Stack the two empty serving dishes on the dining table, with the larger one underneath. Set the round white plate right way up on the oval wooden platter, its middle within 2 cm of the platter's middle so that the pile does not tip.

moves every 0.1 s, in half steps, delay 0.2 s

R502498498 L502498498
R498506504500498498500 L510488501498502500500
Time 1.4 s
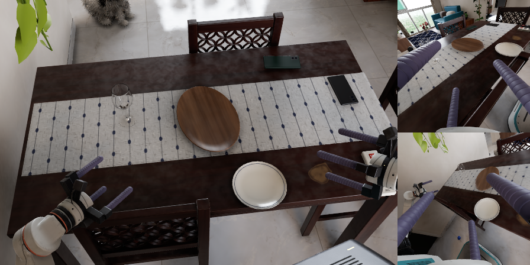C553 R574697389424531557550474582116e703722318 L437733393553527580585491447116e411761255

R495516516499496494460 L527472508496504500460
R490532529499494488500 L550456518492506501460
R487548537496490482500 L572444524488508499460
R485558541496488480500 L587442529488510499500
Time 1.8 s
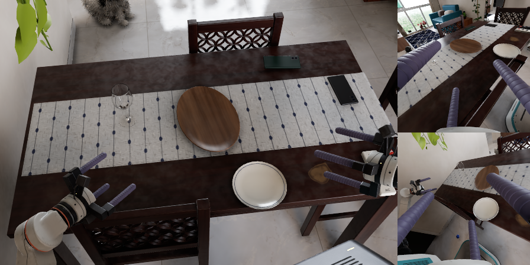C553 R573700392424534555548472583116e703721319 L441729394554529579584490446116e409758257

R487562539498488478500 L595448530488512501460
R491564533498488478500 L599456532488512501460
R492568529498488480500 L601466532488512501460
R494570523498488480500 L601478534488512499460
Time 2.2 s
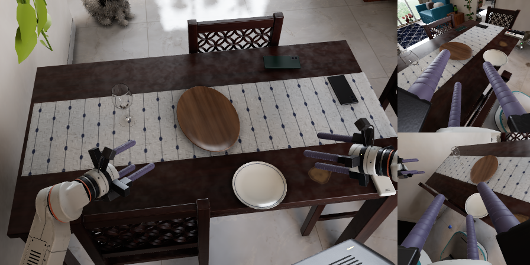C553 R570713401425547547535468588076e700714325 L460718401560537571579484441076e402742270

R496572520498488478500 L603488533488510501460
R495572516498488478500 L603500533488510501464
R497574512500490480500 L603512533488512501500
R497574508501492484500 L601524534488512503500
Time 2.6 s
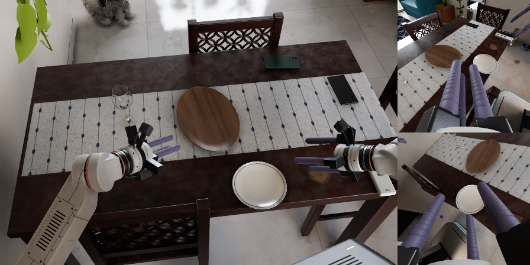C553 R568729406430559539521465591076e697709332 L482714409565545561574479436010e400721285

R496572504499494488500 L599534534488510503500
R498574502499496494500 L595546530488510503500
R496572498 L587556529488510503500
R496572496 L580568525488512503500
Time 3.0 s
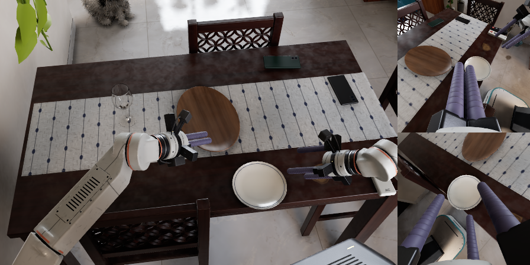C553 R567746408434567535511463592076e694707337 L505721417569552550569474433008e405704302

R494572495 L572578522490512505500
R491568491 L562588519490510505500
R491560489 L550594516488510505500
R491548489 L541600511488512505500
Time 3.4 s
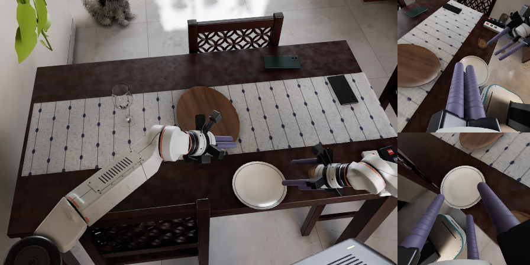C553 R566763408434567534511463592076e694710340 L522737423571559539564470429008e413697320

R491534489 L533604507488510505500
R493518493 L522602504491510507500
R498506494 L512592501493510507500
L506576499492508505500
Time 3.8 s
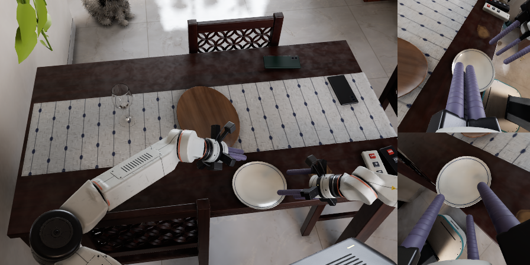C553 R564773406434567534511463592076e693712342 L531759425571565527559465427008e420700335

L502556496494504504500
L500532496496502504500
L500512496
hold
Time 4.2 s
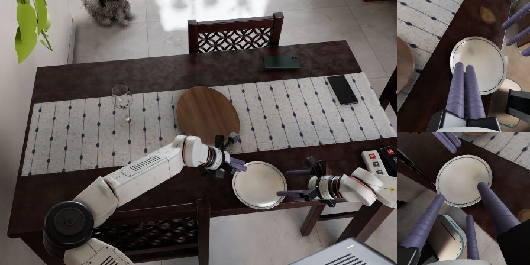C553 R564773406434567534511463592076e693712342 L532775426570569520557464426008e423706342

hold
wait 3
R500496498 L498496498
hold
L500496498
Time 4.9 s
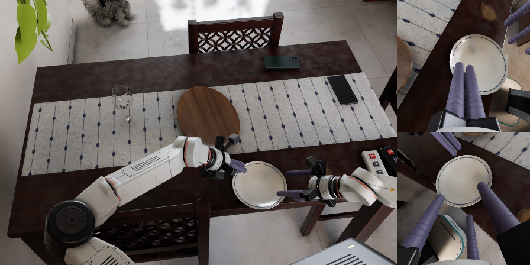C553 R564773406434567534511463592076e693712342 L532776425569569519557464426008e424706343

hold
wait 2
R498504498 L500516498
R498508498 L500534498
R496512500 L500534498
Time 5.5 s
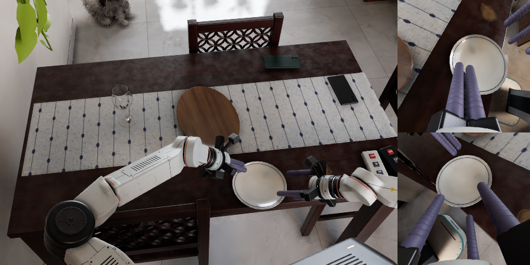C553 R564773406434567534511463592076e693712342 L532775425569569519557464426008e423706343

R492512503 L500524498
R486508503 L500514498
R483504507500500498460 L500514496
R473500514500500500460
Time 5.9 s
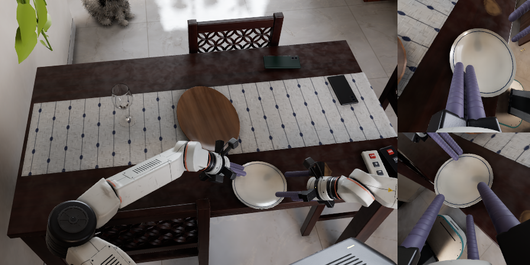C553 R563775406434567534511463592076e692712344 L532782426570569520557464426008e424709344

R465498517500500500460
R475498510500500500470
hold
hold
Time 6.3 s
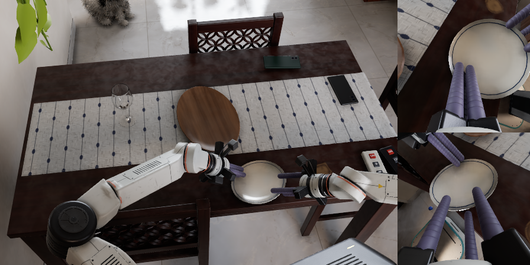C553 R557776409435567534511463592038e687708351 L532783425569569520557464426008e424710344

R502498498502500500465
R500498498
hold
hold
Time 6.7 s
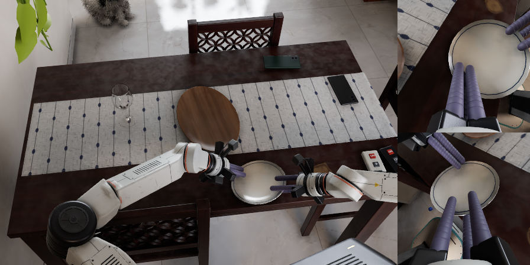C553 R556776410434567534511463592019e686708352 L532783425569569520557464426008e424710344

L500496498
R498488498 L494474497
R498476500 L484448495
R498464502 L463430491e481478467
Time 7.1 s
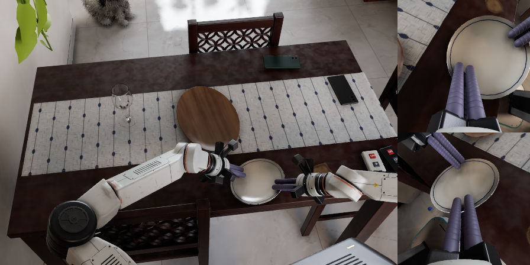C553 R556776410435568534510463592009e686707352 L532783425569569519557464426008e424710344

R497456506 L443426487e472480454
R493460509 L429434486e468490449
R493472509 L429448486e472496454
R495484506 L455470492
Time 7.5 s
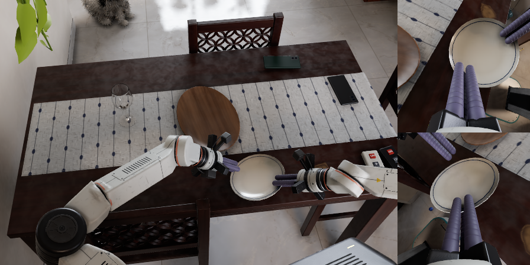C553 R556769411435568534510463592009e685705351 L524770424569569520557464426008e419706336

L486490497
hold
hold
hold
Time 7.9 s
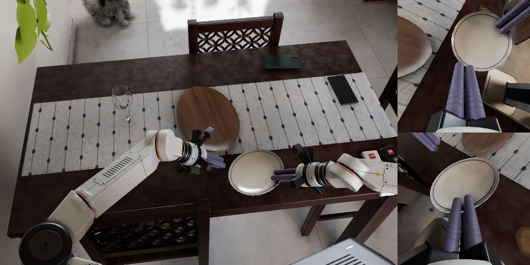C553 R554766412435568534510463592009e684703352 L514763422570569520557464426008e415705329

hold
hold
R489496517502504504500 L482478496
R473496540502508506500 L463458491
R457496564501510506500 L443444487
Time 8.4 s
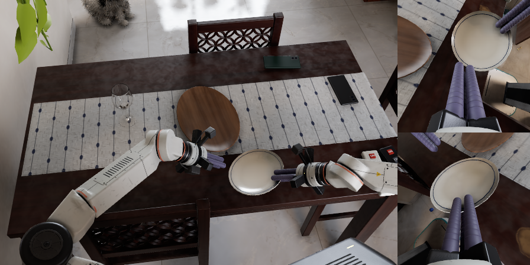C553 R554766412435568534510463592009e684703352 L514763422569569519557464426008e415705329

R447494581502514506500 L431436486
R441494589503516508500 L425434486
R441494589503516508500e427506564 L424438484500502500540
R443494589505516508500 L430446484500502500540
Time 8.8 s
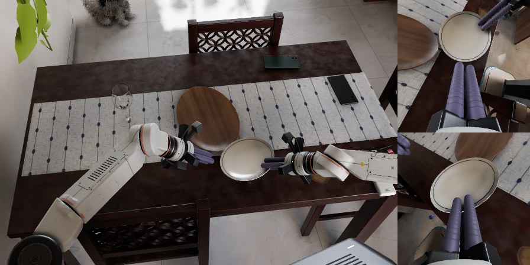C553 R546766426435565540519463591009e674700362 L503752420570569520557464426008e411704321

R443494589505516508500 L437456487500500500540
R443498589505516508500 L451468490498500500540
R443502589505516508500 L467480493498500500540
R445510589503516508500 L486490495500500502540
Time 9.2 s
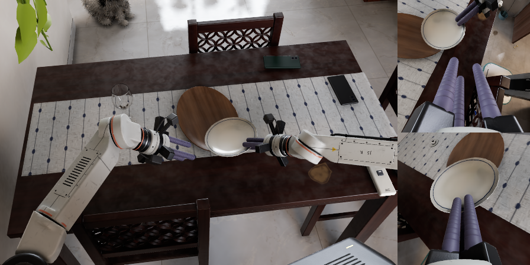C553 R533765446438562548531463587009e659701375 L487741417570569520556464426048e407705313

R447516585503514508500 L496496496500500502537
R454524574505512508500
R465532559504512506500 L504498498
R477536540502508504500
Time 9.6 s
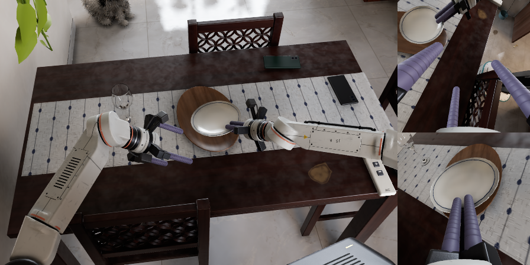C553 R520768465441558556542464583009e641705385 L482738417570569520557464426115e407705311

R488536523
R497528510
R502516502502500502500
hold
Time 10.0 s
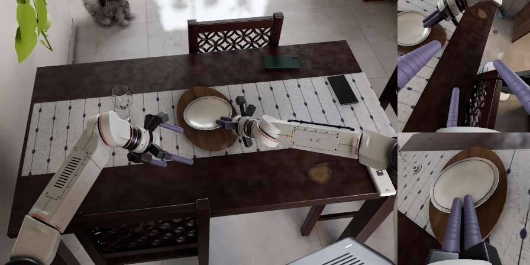C553 R513777475443557559548464580009e632713389 L482738417570569520557464426115e407705311

hold
R502498498
hold
hold
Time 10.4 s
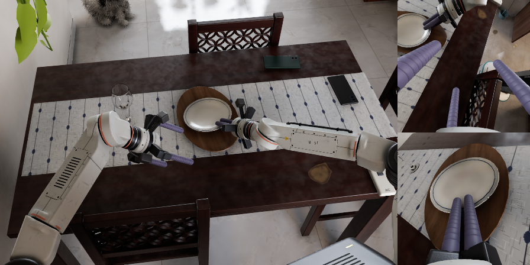C553 R513779476442556560548464580009e632715390 L482738417570569519557464426115e407705311

hold
R504498498 L504498498
hold
L504496498
R504496498
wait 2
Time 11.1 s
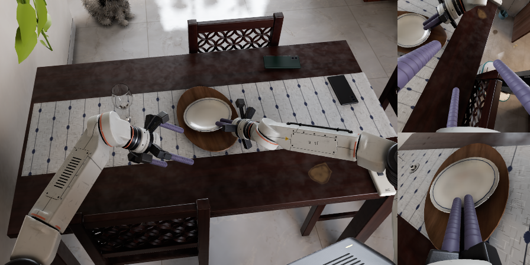C553 R513779476442556560548464580009e632716390 L482738417570569519557464426115e407705311

R502498500500500500517
hold
hold
hold
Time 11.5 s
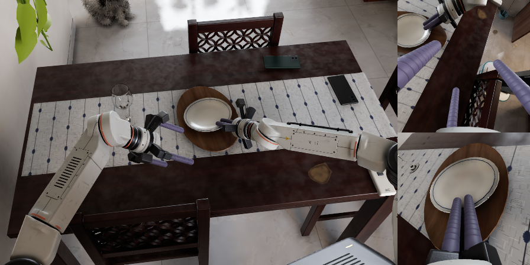C553 R513779476442556560548464580009e632715390 L483738417570569519557464426115e407705311

hold
hold
R505496494
R513494485
R520492478 L504498498
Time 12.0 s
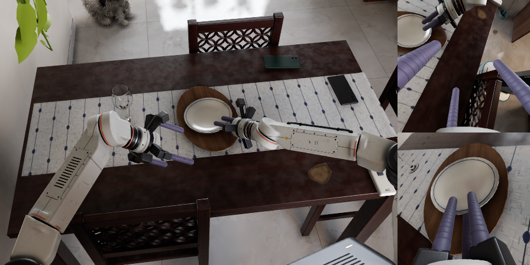C553 R513779476442556560548464580026e632715390 L483738417570569519557464426115e407705311

R524488474
R527478468
R535464461
R539446459
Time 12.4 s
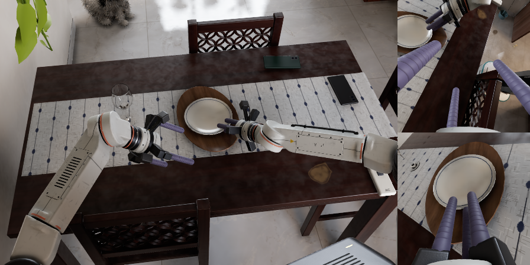C553 R517778472442556560548464580026e637714388 L483738417570569519557464426115e407705311

R537426459
R533416463500500500540
R529416467500500498540
R522428476498500498540
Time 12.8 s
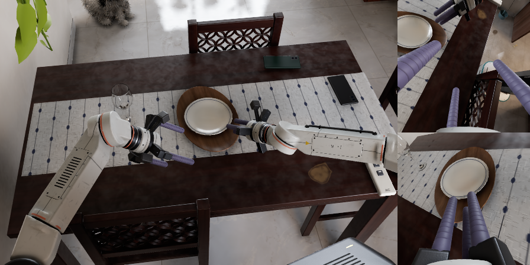C553 R525767464442555560548463580026e647707383 L483738417570569519557464426115e407705311

R515442483498500500540e515478485
R507464489500500500540e509494493
R506484496500500500540e502496498
R502494498500498500532
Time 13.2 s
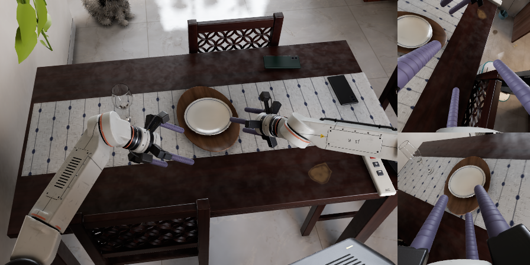C553 R529751458443556560548464580067e653698377 L483738416570569519557464426115e407705311

hold
hold
hold
hold
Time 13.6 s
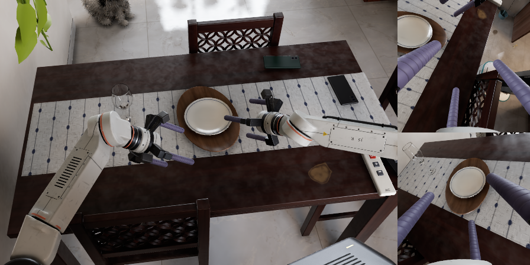C553 R530749458442556560547463580115e654697377 L483738417570569519557464426115e407705311

hold
hold
hold
hold
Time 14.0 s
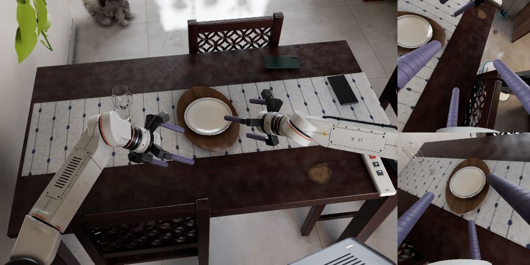C553 R530749458442556560547463580115e654697377 L483738417570569519557464426115e407705311

hold
hold
hold
hold
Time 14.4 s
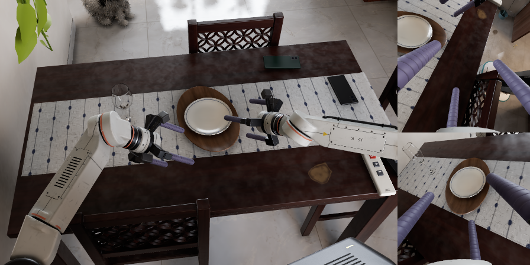C553 R530749458442556560547463580115e654697377 L483738417570569519557464426115e407705311

done
